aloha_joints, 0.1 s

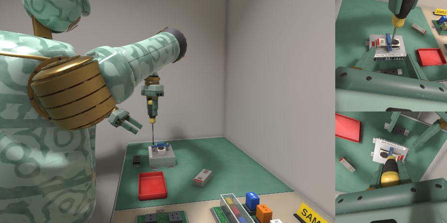R joints 121 -11 -108 64 -89 98 -137, 481 101 218, -4 -1 -100, 7 100 -1, 29. L joints 14 44 -12 140 76 -75 -160, 433 153 147, 55 -62 -56, -75 -67 0, 70. Torso joints 283. Base. Camera -23 -586 388, 64 74 -19, 75 -66 -3
[0.240, 0.772, -0.215, 2.449, 1.320, -1.316, -2.788, 0.64, 2.111, -0.188, -1.889, 1.122, -1.553, 1.715, -2.389, 0.27, 0.283, 0.000, 0.000, 0.000]

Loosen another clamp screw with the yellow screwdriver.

[0.239, 0.772, -0.214, 2.450, 1.319, -1.316, -2.788, 0.64, 2.120, -0.193, -1.887, 1.113, -1.550, 1.726, -2.411, 0.00, 0.283, 0.000, 0.000, 0.000]
